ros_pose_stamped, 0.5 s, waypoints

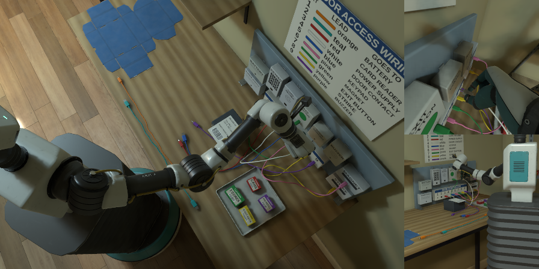R 502 -670 189, 36 -20 -91, -48 -87 1, 1, tips 16 35 125, 16 57 126, 7 45 63, -10 43 56, -22 42 51. Base. Camera 44 -552 1216, 30 21 -93, 47 -88 -5
pose: {position: {x: 0.5022, y: -0.6701, z: 0.1888}, orientation: {x: 0.947, y: -0.244, z: 0.202, w: 0.055}}
gripper: {position: 0.0015}
thumb: {thumb_x: 0.0164, thumb_y: 0.0345, thumb_z: 0.1246}
index: {index_x: 0.0158, index_y: 0.0573, index_z: 0.1258}
middle: {middle_x: 0.0067, middle_y: 0.0448, middle_z: 0.0627}
ring: {ring_x: -0.0100, ring_y: 0.0432, ring_z: 0.0556}
little: {little_x: -0.0218, little_y: 0.0415, little_z: 0.0510}
base: {forward: 0.0000, left: 0.0000, turn_left: 0.000}

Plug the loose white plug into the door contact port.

pose: {position: {x: 0.5095, y: -0.6736, z: 0.1859}, orientation: {x: 0.943, y: -0.261, z: 0.200, w: 0.053}}
gripper: {position: 0.0000}
thumb: {thumb_x: 0.0181, thumb_y: 0.0479, thumb_z: 0.1205}
index: {index_x: 0.0178, index_y: 0.0433, index_z: 0.1208}
middle: {middle_x: 0.0066, middle_y: 0.0448, middle_z: 0.0627}
ring: {ring_x: -0.0101, ring_y: 0.0435, ring_z: 0.0554}
little: {little_x: -0.0212, little_y: 0.0409, little_z: 0.0518}
base: {forward: 0.0001, left: 0.0000, turn_left: 0.000}
